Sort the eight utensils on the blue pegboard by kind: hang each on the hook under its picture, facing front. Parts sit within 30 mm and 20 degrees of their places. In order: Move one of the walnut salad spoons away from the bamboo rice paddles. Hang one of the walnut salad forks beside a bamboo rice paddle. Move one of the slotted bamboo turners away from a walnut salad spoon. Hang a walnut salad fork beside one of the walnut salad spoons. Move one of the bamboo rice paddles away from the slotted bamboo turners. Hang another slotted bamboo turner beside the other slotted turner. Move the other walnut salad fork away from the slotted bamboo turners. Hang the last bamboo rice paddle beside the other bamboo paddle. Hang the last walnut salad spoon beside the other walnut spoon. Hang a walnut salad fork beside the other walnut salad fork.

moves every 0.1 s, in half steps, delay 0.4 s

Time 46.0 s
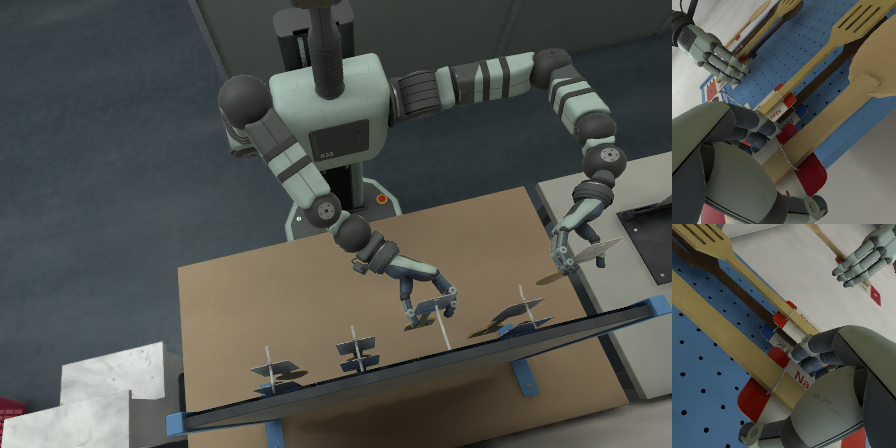C565 R524679291526517405596500526045t513508604i518569605m504563604r490565602e444631372 L593679313520514403598498519045t513490604i517429605m504435605r489433602e602682432

R496498502
R492498502 L494496502
hold
Lt501487499i499508500
hold
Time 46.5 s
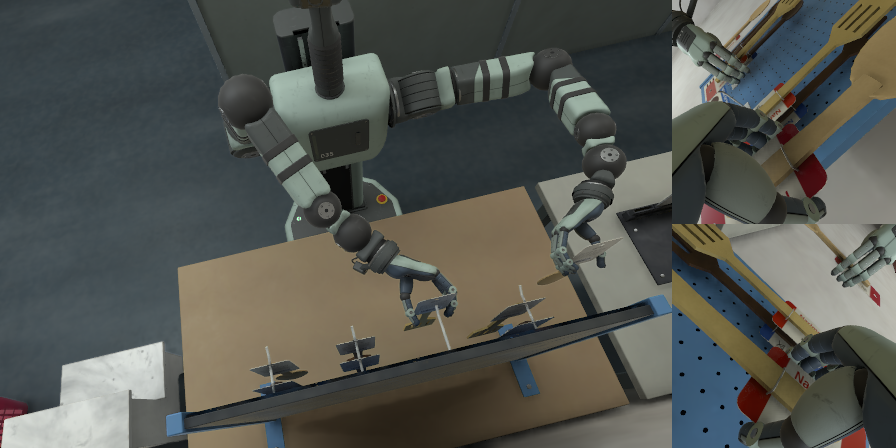C565 R524679291526517405596500526045t513508604i518569605m504563604r490565602e444631372 L593679313520514403598498520045t512490604i519429605m504435605r490433602e602682431

hold
R498502498
R498506494
R498506492
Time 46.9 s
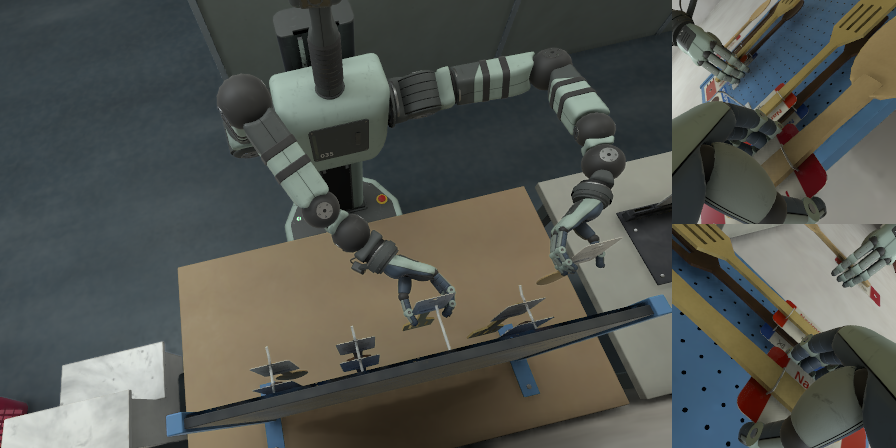C565 R523679291526517405596500526045t513508604i518569605m504563604r490565602e444631372 L592679313520514403598498520045t512490604i518429605m504435605r490433602e602682431

R500502492
R500500492
R500502492t501516499i500492500m499498500
R500502494
